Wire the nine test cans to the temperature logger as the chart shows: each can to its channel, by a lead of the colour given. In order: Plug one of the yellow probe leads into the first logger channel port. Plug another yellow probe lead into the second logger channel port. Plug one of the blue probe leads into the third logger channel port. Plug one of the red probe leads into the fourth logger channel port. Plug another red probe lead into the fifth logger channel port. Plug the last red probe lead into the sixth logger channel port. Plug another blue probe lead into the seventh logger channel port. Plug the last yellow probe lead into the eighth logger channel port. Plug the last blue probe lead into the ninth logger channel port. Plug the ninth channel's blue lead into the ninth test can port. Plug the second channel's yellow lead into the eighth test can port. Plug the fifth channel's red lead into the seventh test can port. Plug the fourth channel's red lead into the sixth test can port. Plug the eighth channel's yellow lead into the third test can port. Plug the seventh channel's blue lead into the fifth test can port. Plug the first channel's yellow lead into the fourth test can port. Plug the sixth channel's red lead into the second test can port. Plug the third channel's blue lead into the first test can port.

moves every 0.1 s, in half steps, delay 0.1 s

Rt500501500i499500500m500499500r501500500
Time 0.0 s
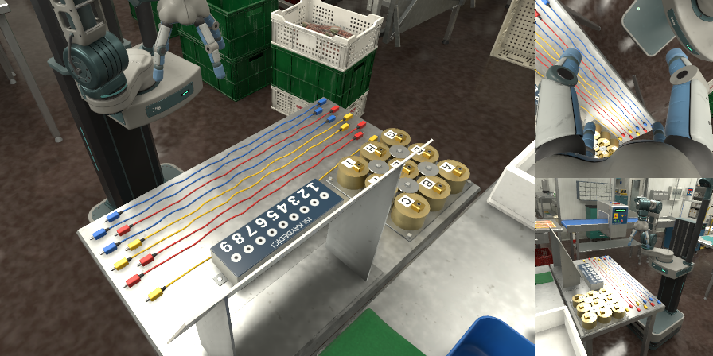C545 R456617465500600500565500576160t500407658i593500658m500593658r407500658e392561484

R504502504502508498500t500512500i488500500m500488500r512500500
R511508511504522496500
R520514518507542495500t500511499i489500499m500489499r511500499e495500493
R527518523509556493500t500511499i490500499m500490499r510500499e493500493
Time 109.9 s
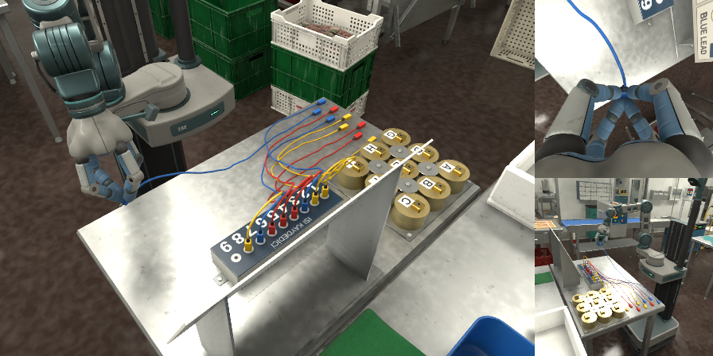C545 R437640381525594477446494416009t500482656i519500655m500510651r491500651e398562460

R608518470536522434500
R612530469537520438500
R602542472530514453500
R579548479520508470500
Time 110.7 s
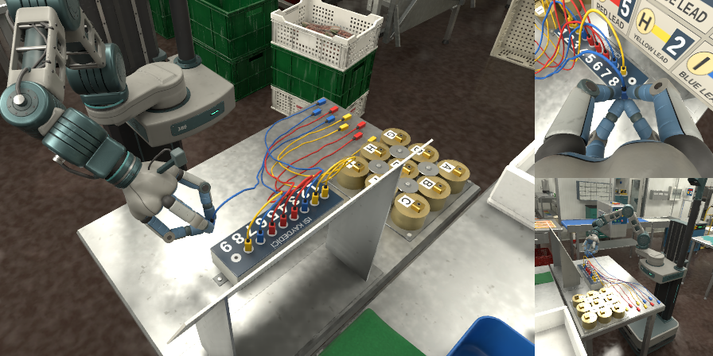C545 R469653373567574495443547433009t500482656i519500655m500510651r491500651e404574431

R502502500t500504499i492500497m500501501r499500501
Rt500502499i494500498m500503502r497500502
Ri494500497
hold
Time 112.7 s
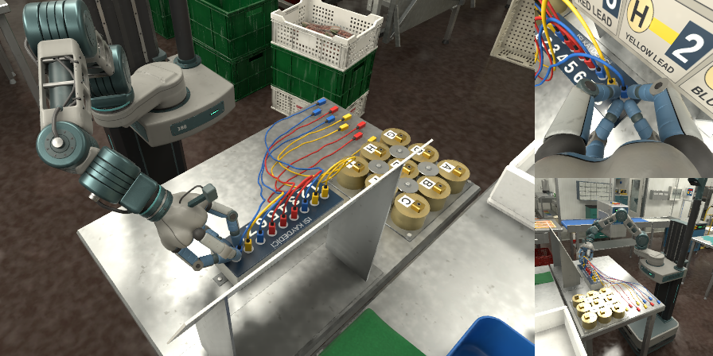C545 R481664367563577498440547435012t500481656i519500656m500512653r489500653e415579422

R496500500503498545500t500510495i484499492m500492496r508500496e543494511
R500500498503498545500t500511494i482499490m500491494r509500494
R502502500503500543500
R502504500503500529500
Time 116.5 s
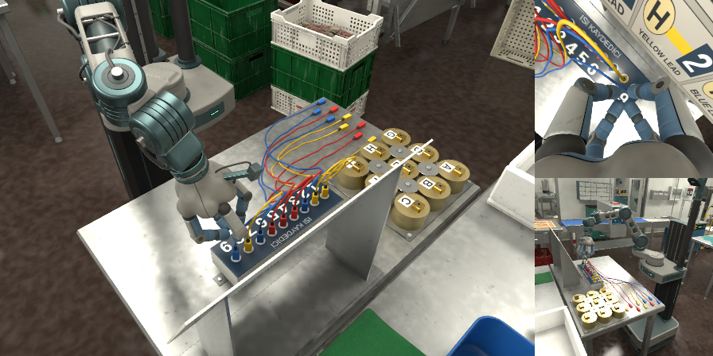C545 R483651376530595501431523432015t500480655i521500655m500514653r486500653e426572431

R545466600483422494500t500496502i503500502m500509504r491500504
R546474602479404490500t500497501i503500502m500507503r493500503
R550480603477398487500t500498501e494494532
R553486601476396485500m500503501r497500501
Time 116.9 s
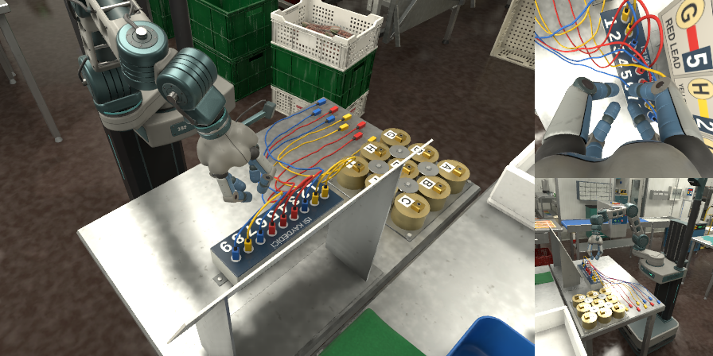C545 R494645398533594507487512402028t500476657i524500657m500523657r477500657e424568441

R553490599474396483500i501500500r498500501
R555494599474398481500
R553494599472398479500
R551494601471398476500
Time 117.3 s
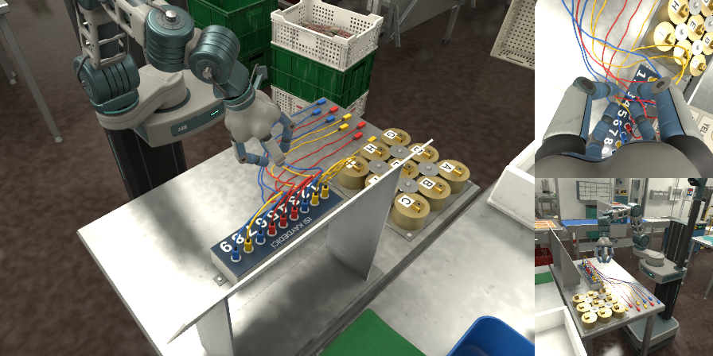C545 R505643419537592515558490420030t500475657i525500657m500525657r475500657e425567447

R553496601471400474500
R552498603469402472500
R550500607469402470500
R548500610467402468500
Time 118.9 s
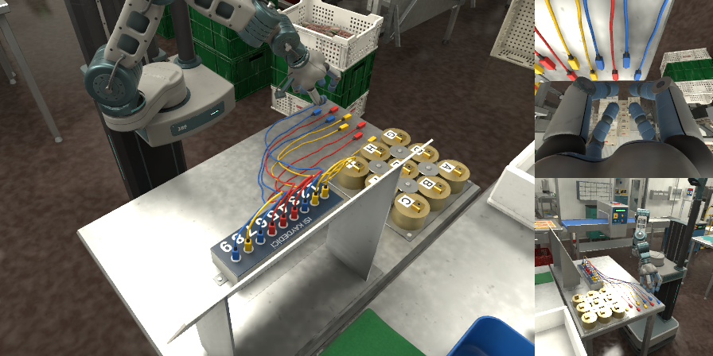C545 R538664501546580538498458591030t500475657i525500657m500525657r475500657e449573466

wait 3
R500500498
hold
R500500498
R500500498
hold
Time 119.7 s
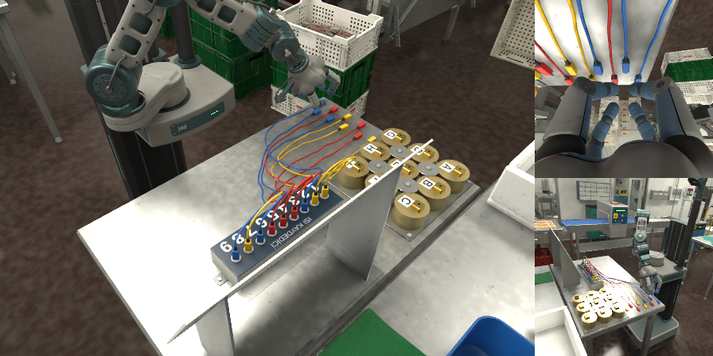C545 R538665501547580538499458591030t500475657i525500657m500525657r475500657e449573466

hold
R492518499e498510504
R486536498500498500500
R486542498
R492538497
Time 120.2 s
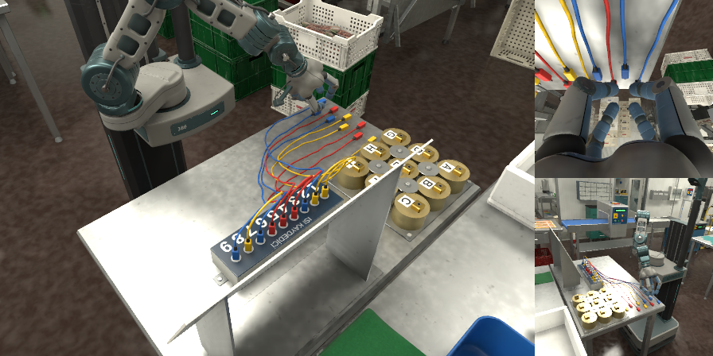C545 R536670501546580538498458591030t500475657i525500657m500525657r475500657e450575466

R496530498
R496524498
R498516498
R500510498t500506500i494500500m500495500r506500500
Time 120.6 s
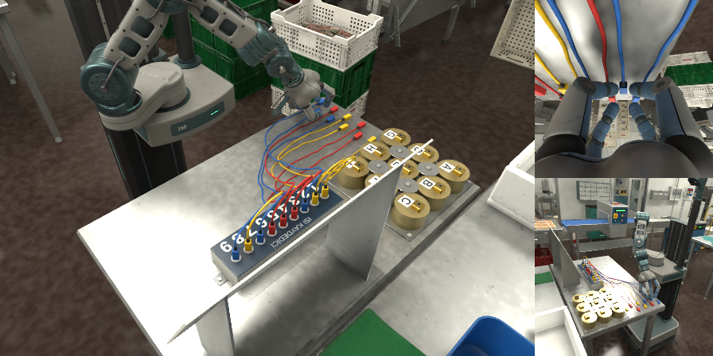C545 R535675500546580539498457590030t500476657i524500657m500525657r475500657e452577466

R500508500t500511500i489500500m500489500r512500500
Ri490500501m500489500
R500506502t500502498i496500497m500495497r505500497
Rt500507494i488500492m500491493r509500493
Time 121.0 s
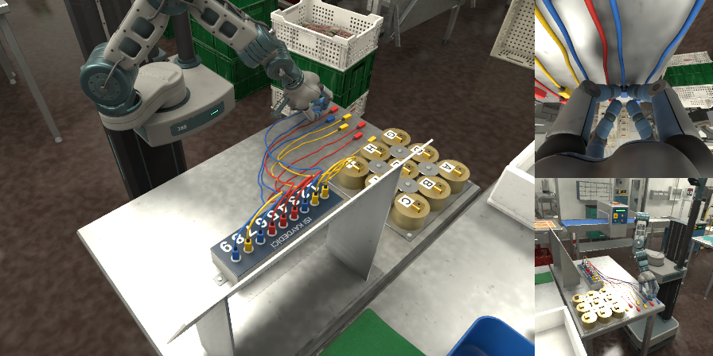C545 R535676500547580538498458591015t500481659i519500659m500515657r485500658e452577466

Rt500512491i481500487m500486489r514500488
Rt500511493i482500489m500488492r512500491
Ri483500490m500491494r509500494
Rt500510495m500492495
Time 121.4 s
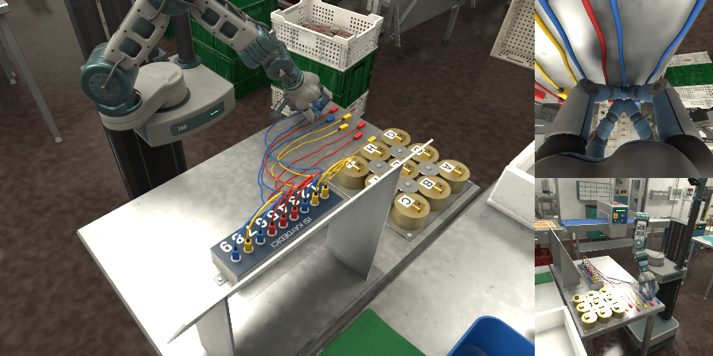C545 R535676500546580538498457590009t500482655i518500656m500510652r491500652e452577466

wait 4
R500500498
R500496498
R500488500
R500476500t500506498i490500495m500499499r502500499
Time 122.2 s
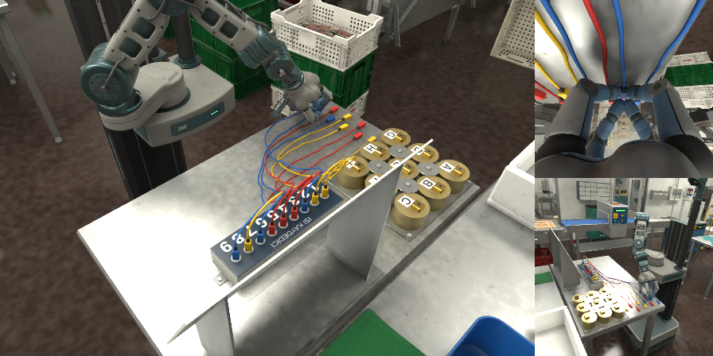C545 R535676500546580538498458591009t500482655i518500656m500510652r490500652e452577466

R500460500t500502500i495500498m500504502r497500502
R500444498502504502500
R503432494509524509500t500503498
R503428488518548518500t500505498i493500497m500499500r500500499
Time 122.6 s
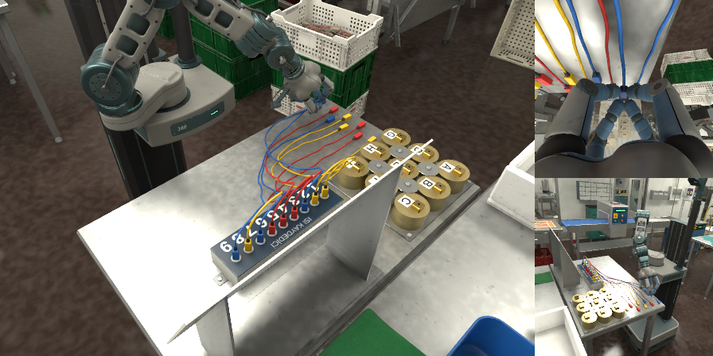C545 R535665499547580537506455589014t500480657i519500656m500514653r488500653e447572466

R504430480525572525500t500506497i491500496m500497498r503500498
R503432474531586528500t500508496i489500494m500495497r505500497
R503438470535594526500t500509495i487500493m500493496r507500496e461486508
R502444464537596524500t500510495i485499492m500492496r508500496e465492508
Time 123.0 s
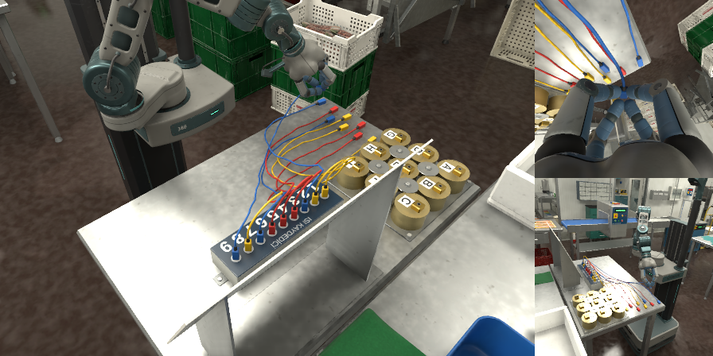C545 R536650494551582526560445558011t500481656i519500656m500511652r490500652e438568467

R499452458538598521500t500511495i483499491m500491495r509500495
R499456454538598517500
R497464453539598513500t500510495
R498470449539598509500
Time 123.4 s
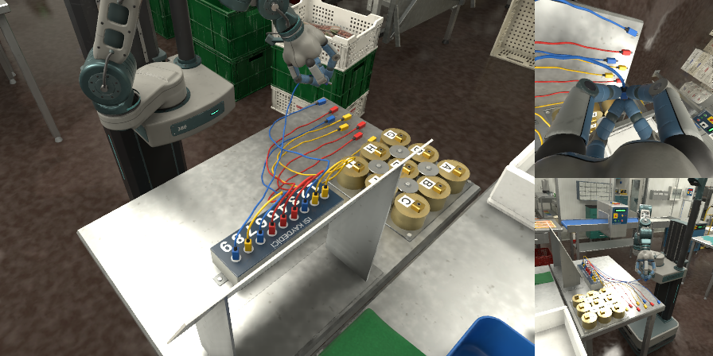C545 R536641484554584512584448487010t500482656i518500656m500511652r491500651e432566468

R496478449540598505500
R498482449542596503500e489490493
R498488449542596499500e495492493
R500492450541598495500
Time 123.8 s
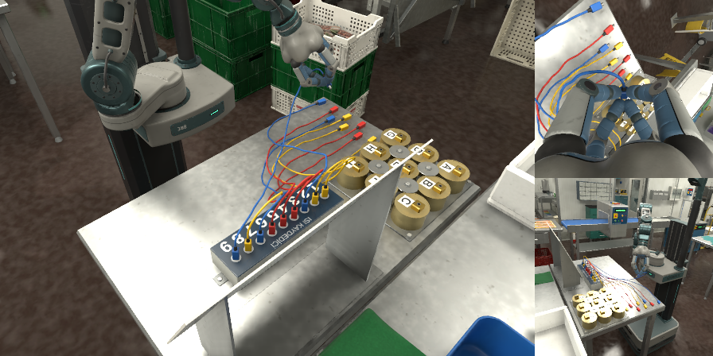C545 R535637473556583498551464422010t500482655i518500656m500511652r491500651e430564467

R499496454541598491500
R503498456542596487500
R508504453542594483500
R509506455543594479500
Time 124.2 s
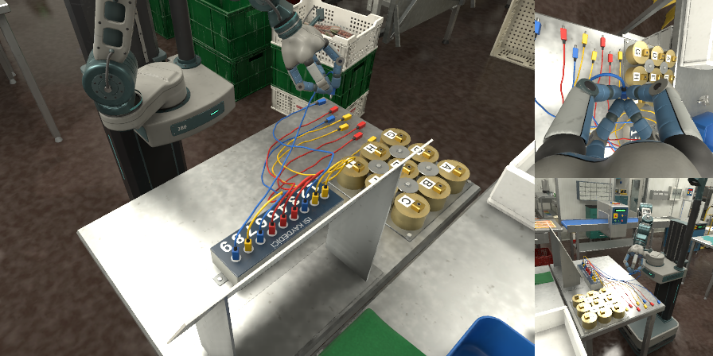C545 R536637462556581484484492402010t500482655i518500656m500511652r491500651e430564468

R513510457541594475500e524500499
R517514456541594473500
R524520452542592469500
R524522450540586466500
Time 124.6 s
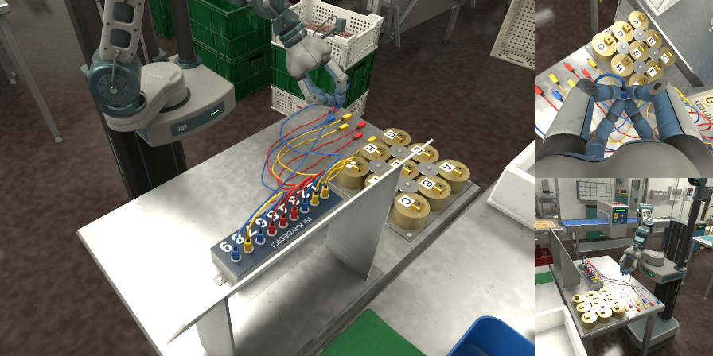C545 R539640452556577470427528437010t500482655i518500656m500511652r491500651e436566468

R522530448532566471500
R522538450520542480500
R514542463509520491500
R508538481502506496500
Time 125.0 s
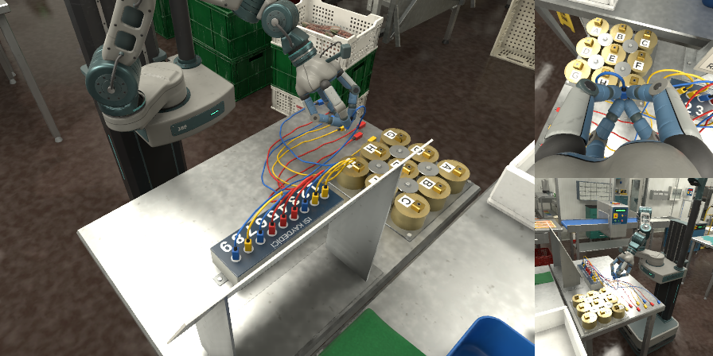C545 R544647442555575463417547471010t500482655i518500656m500511652r491500651e443569468

R503524492t500508496i486499493m500495497r505500497
Rt500503499i493499497m500501501r498500501
R500500500t500502500i495499498m500503502r496500502
hold
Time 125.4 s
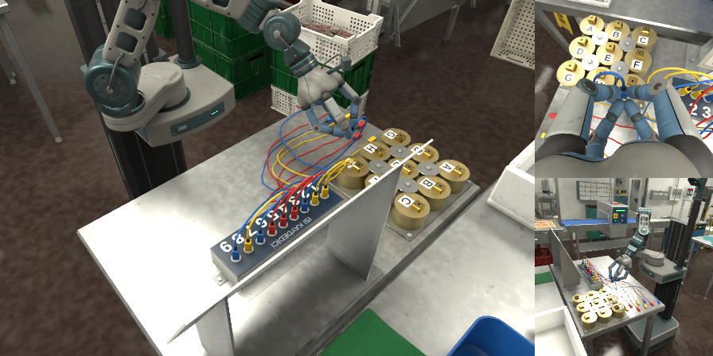C545 R544650441556574463417548471013t500480656i519500656m500512653r488500653e445570467

Rt500503498i494499497m500501500
Rt500504498i494499497
hold
hold
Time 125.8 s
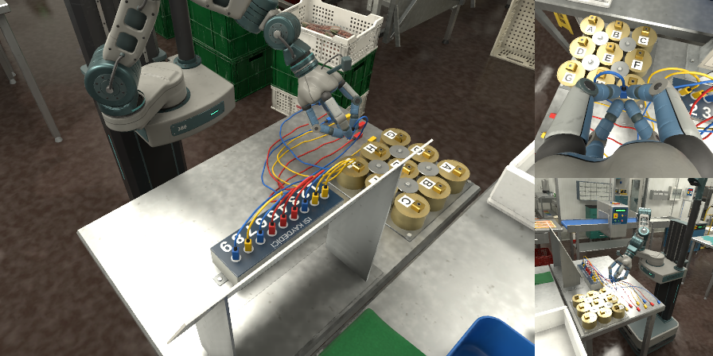C545 R544650441556574463417548471014t500480656i519500656m500513653r487500653e445570467

hold
R508504487
R515510472500500502500
R523520458502500504500
R527526455502500504500
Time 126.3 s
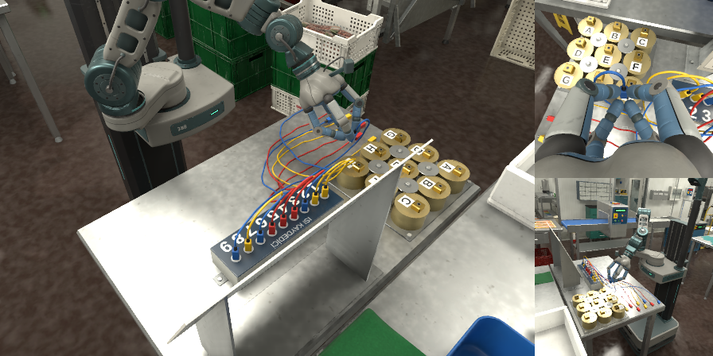C545 R546652437555575463416547471014t500480656i519500656m500513653r487500653e448572465

R523530462i493499497m500499500r501500499
R513530475500500502500t500506497i491499495m500497498r504500498
R505524491t500508496i489499494m500495497r506500497
R502516498t500504498i495499497m500501500r499500500
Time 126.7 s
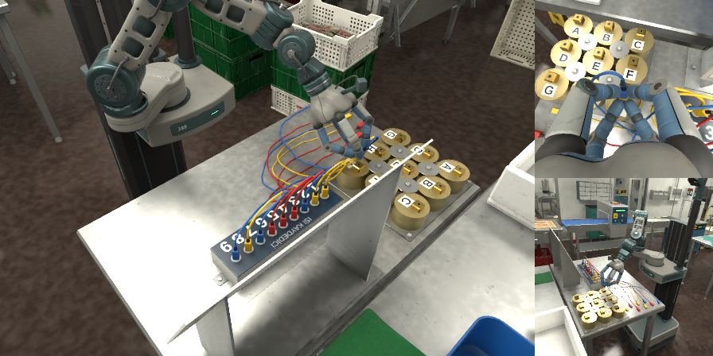C545 R550658430553576463415545472012t500481656i519500656m500512652r488500653e454575463

R500512500t500503499i495499498m500502501r498500501
R498508500i495499498
R498506500i494499498
Ri494499497
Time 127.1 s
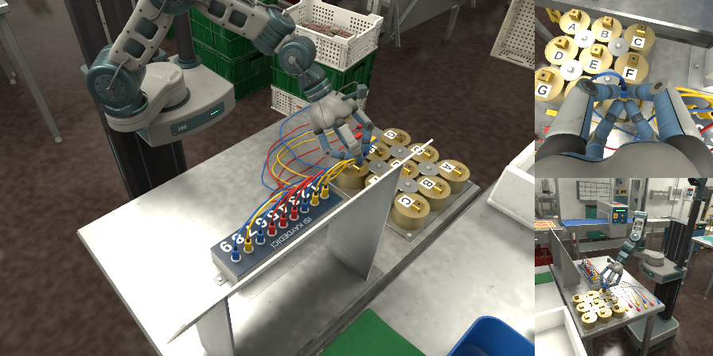C545 R550660430553576463415545472014t500480656i520500656m500514653r487500653e454575463

R498504502505500507500t500505498i492499497m500498500r502500499
R495504505510500515500t500507497i490499495m500496498r504500498
R496502504514500520500t500508496i488499494m500494497r506500497
R496500502516500522500t500506498i491499496m500497499r503500499
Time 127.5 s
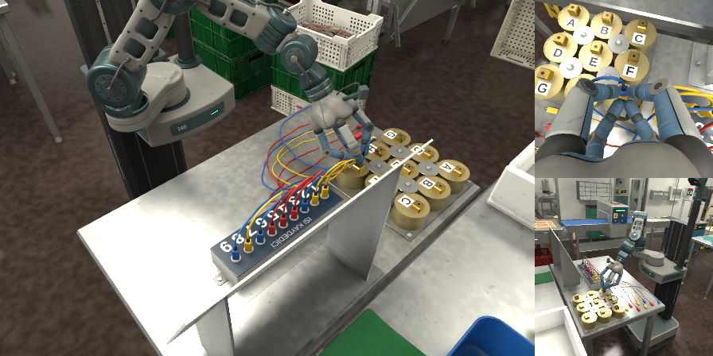C545 R549660431548581466413541474012t500481656i519500655m500512653r489500652e456575461

R498504500515500524500t500508496i487500494m500496498r504500498
R500506500514500522500t500506497i490500495m500498499r502500499
R500506500509500513500t500508497i487500495m500496498r504500498
Rt500510496i485500493m500494497r506500497
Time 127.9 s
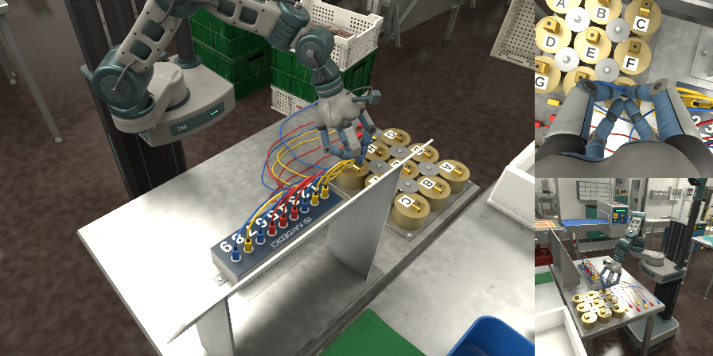C545 R549660431536590475408530477011t500481656i518500655m500511652r489500652e460576458

R498506500502500502500t500511495i483500492m500492495r509500495
Rt500513494i481500490m500490494r510500494
Rt500515492i477500487m500486492r514500492
R502508498t500521488i469500480m500478485r521500485
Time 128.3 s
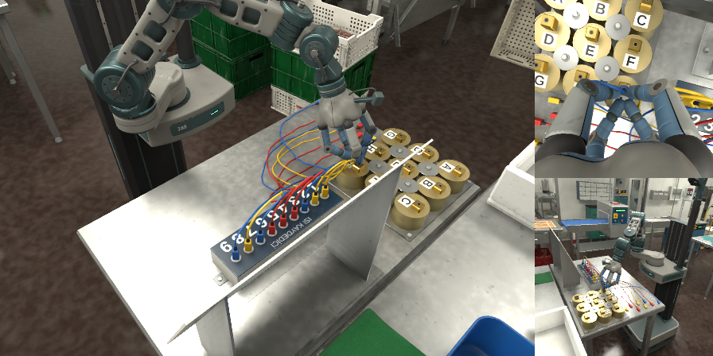C545 R549661431535590476407530477010t500481656i518500655m500510652r491500652e460576458

R502512498t500522487i468500478m500478484r522500484
R502516498m500478484r522500484
R500520500
R500522500
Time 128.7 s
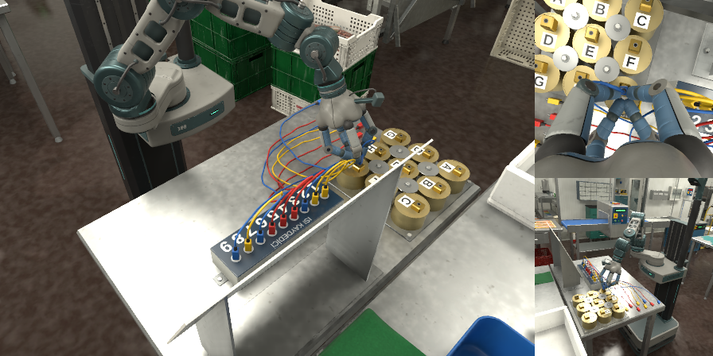C545 R549661431535590475407530477008t500482655i517500655m500509651r492500651e460576458

R500524500502500502500
hold
hold
R500512500i469500479
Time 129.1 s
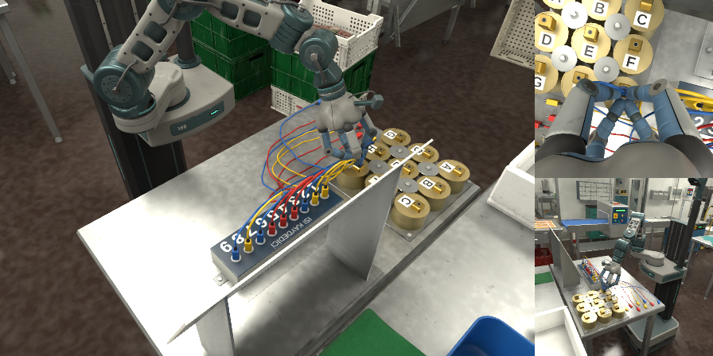C545 R549662431536590475407531478008t500482655i517500655m500509652r492500651e461577458

R500508500t500515492i477500486m500486491r513500491
R500506500t500503499i494500497m500502501r497500501
Rt500494502i506500502m500514506r485500506
R500506500t500493502i508500502m500515505r484500505
R500504500t500493502i508500503m500512504r488500504
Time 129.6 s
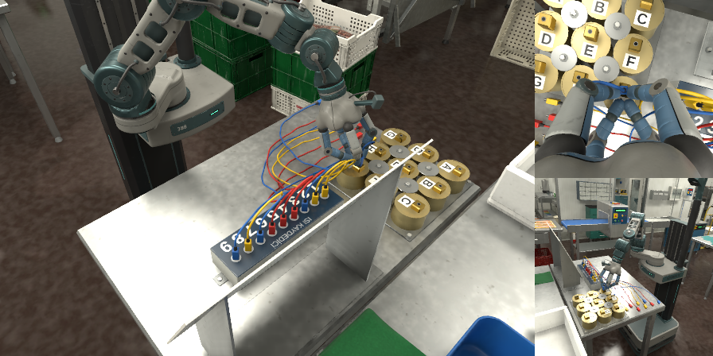C545 R549662431535591476407530478019t500479657i520500656m500516655r484500655e461577458

hold
Ri502500501
R500496500i499500499
R500494500t500501499i499500499
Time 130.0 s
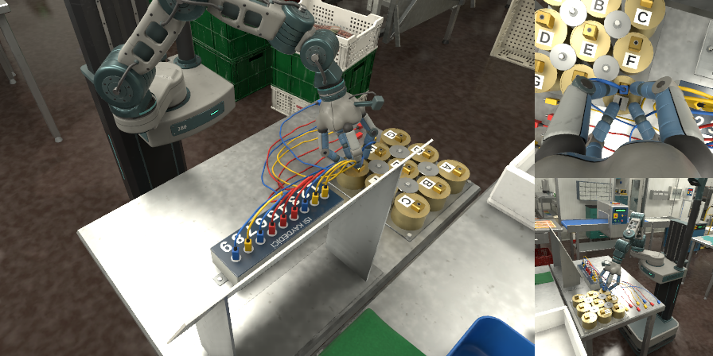C545 R549663431535591476407530478032t500473658i526500658m500525657r476500657e461577458

R500484500
R500472500t500501500
R502456504
R501446510500496502500
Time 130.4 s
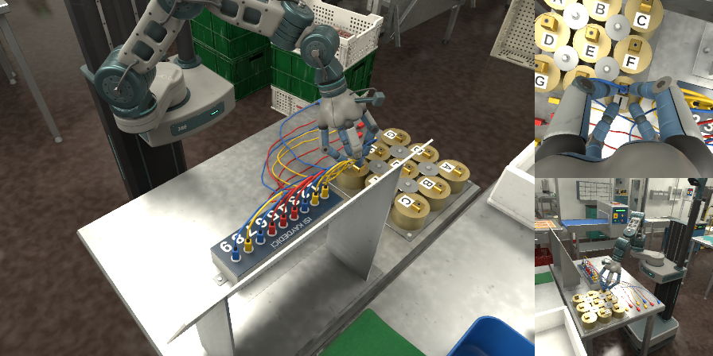C545 R549658431535591476407530478031t500475657i525500657m500525657r476500657e459575458

R498444516493472505500
R496450520487444511500e478490501
R495456526480422512500
R499464530476408513500
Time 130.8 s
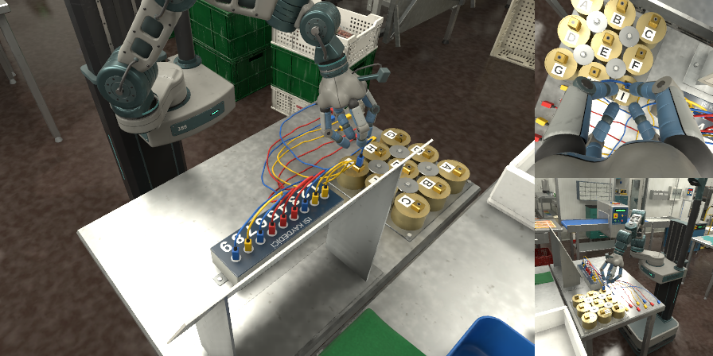C545 R549647435536591480416523451031t500475658i525500657m500525657r476500657e455572459

R500472534474402513500
R502478534473400509500
R504484537473400507500
R506488535471402505500
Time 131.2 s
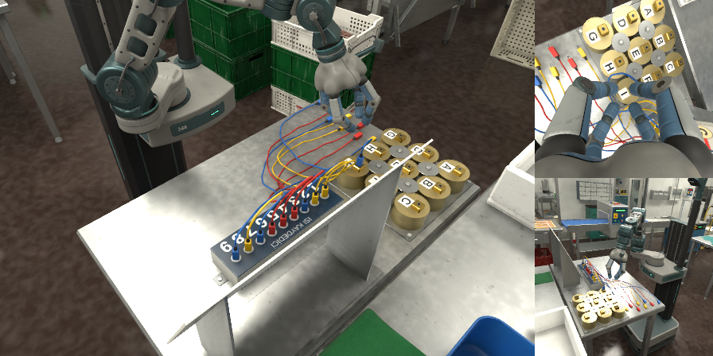C545 R549641443540591490469503405031t500475658i525500657m500525657r476500657e452570458

R510494537471402503500
R510496539470400499500
R511498542470402495500e498506496
R511500544469402492500e502508496
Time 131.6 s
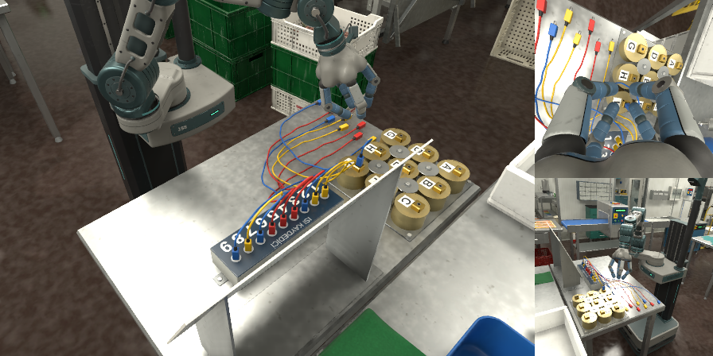C545 R551640451543590500539481410031t500475658i525500657m500525657r476500657e452570458

R513504544467402490500e506506499
R513506546467404488500
R511512548467404486500
R508514549466404484500
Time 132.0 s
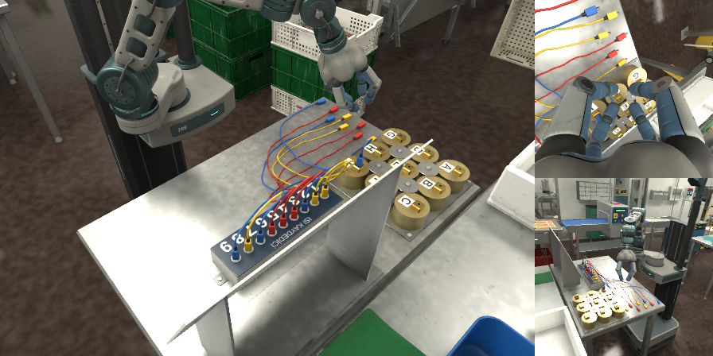C545 R554641461546588511584460464031t500475658i525500657m500525657r476500657e453571458

R506518551464404480500
R506522551464406478500
R502530549465408474500e504518504
R501536546465408472500
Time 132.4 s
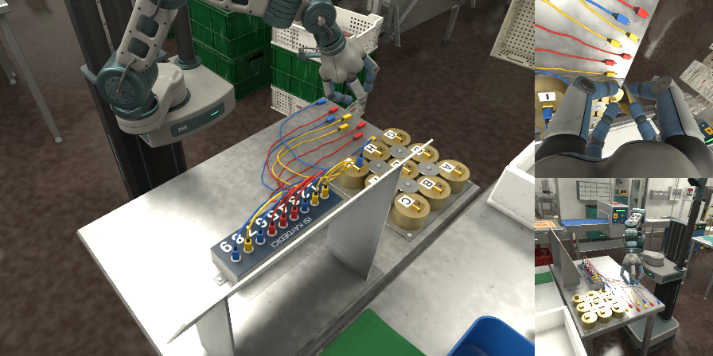C545 R555645472548585521577448536031t500475658i525500657m500525657r476500657e455573459

R497542542463408470500
R498550538464412468500
R495558528471430472500
R494556519480452480500
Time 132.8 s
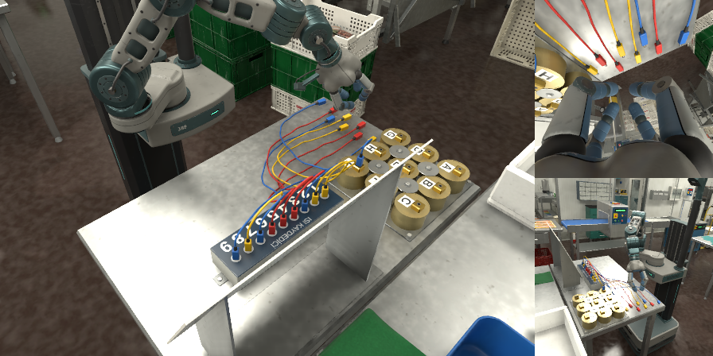C545 R555655481549581531525453584031t500475658i525500657m500525657r476500657e457576459

R497552510489476489500
R500544504496492496500
R500526502
R500510500
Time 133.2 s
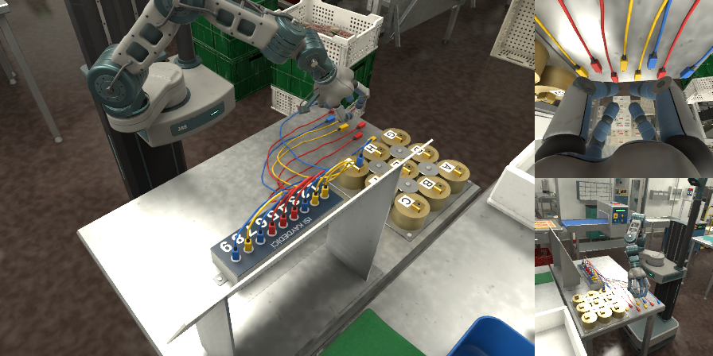C545 R554665483550580533508457590031t500475658i525500657m500525657r476500657e459579459

hold
hold
R494514497500504500500
R491530495500508500500
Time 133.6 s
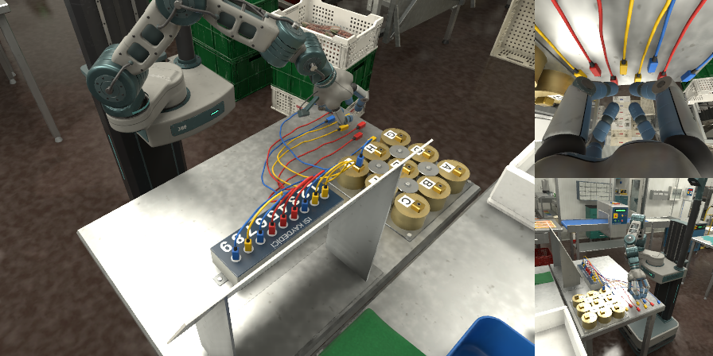C545 R554666483550580533508457590031t500475658i525500657m500525657r476500657e459579459

R491540495500508500500e497518506
R493538495e502518502
R494530497
R498522498
